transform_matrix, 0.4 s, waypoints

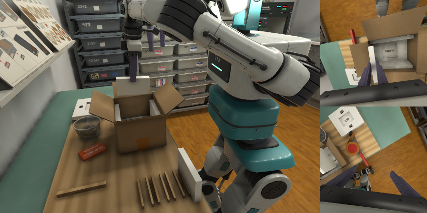R 329 -391 328, 0 0 -100, -50 -87 0, 128. L 455 -121 251, 11 -20 -97, -14 97 -21, 18. Base. Camera 401 632 488, -7 -89 -45, -100 9 -3
right matrix: 0.865 -0.501 0.000 0.329 -0.501 -0.865 -0.002 -0.391 0.001 0.001 -1.000 0.328; gripper: 0.128
left matrix: -0.984 -0.142 0.105 0.455 -0.161 0.967 -0.196 -0.121 -0.074 -0.210 -0.975 0.251; gripper: 0.018
base: 0.000 0.000 0.000

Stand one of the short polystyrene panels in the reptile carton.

right matrix: 0.865 -0.501 0.000 0.329 -0.501 -0.865 -0.002 -0.391 0.001 0.002 -1.000 0.328
left matrix: -0.986 -0.144 0.084 0.453 -0.158 0.966 -0.204 -0.125 -0.052 -0.215 -0.975 0.197; gripper: 0.012
